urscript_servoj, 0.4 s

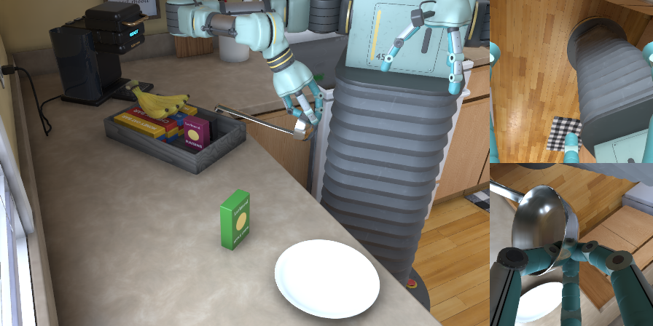R joints 88 68 -84 139 -93 77 146, 311 -171 180, -8 52 -85, 19 84 50, 0, tips 0 -10 145, 4 3 145, -5 2 145. L joints 117 22 -80 109 -102 124 -41, 373 52 353, 0 0 -100, 0 -100 0, 142, tips 0 82 147, 71 -41 147, -71 -41 147. Torso joints 454. Camera 1266 -16 669, -79 -27 -54, -33 94 0
servoj([1.5386, 1.1903, -1.4597, 2.4230, -1.6300, 1.3504, 2.5451]) # right
rq_move(255) # right
set_thumb([0.000, -0.010, 0.145]) # right
set_index([0.004, 0.003, 0.145]) # right
set_middle([-0.005, 0.002, 0.145]) # right
servoj([2.0479, 0.3837, -1.4043, 1.8984, -1.7854, 2.1556, -0.7229]) # left
rq_move(0) # left
set_thumb([0.000, 0.082, 0.147]) # left
set_index([0.071, -0.041, 0.147]) # left
set_middle([-0.071, -0.041, 0.147]) # left
set_torso([0.454])

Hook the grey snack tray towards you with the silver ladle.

servoj([1.5218, 1.1753, -1.4619, 2.4325, -1.6357, 1.3307, 2.6078]) # right
rq_move(193) # right
set_thumb([0.000, 0.015, 0.128]) # right
set_index([-0.026, -0.015, 0.114]) # right
set_middle([0.026, -0.016, 0.114]) # right
